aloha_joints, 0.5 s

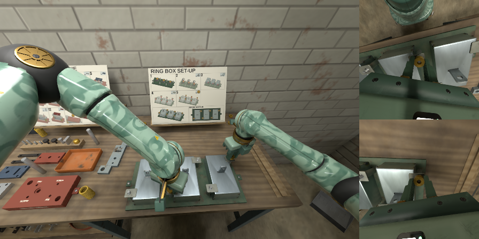R joints 45 44 -45 109 107 -131 -101, 434 -254 87, 1 1 -100, 27 -96 -1, 25. L joints 115 1 -131 118 103 -54 99, 315 20 83, 2 0 -100, 44 90 1, 24. Torso joints 376. Base. Camera 137 -5 571, 76 -4 -65, -5 -100 0
[2.001, 0.016, -2.281, 2.063, 1.806, -0.945, 1.731, 0.22, 0.788, 0.774, -0.783, 1.908, 1.873, -2.291, -1.755, 0.23, 0.376, 0.000, 0.000, 0.000]

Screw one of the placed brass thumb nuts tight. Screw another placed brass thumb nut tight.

[1.905, 0.083, -2.198, 2.056, 1.807, -1.105, 0.651, 0.00, 0.876, 0.825, -0.908, 1.900, 1.862, -2.170, -0.681, 0.00, 0.376, 0.000, 0.000, 0.000]
